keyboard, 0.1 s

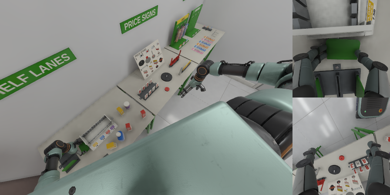R 333 620 421, 0 100 0, -91 0 -42, 126, tips 0 -75 146, 12 74 147, -12 74 147. L -520 890 57, 12 99 8, 68 -2 -73, 71, tips 0 43 146, 12 -44 147, -12 -45 147. Base. Camera 911, 0 86 51, 100 0 0

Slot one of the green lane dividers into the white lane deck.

L> x15
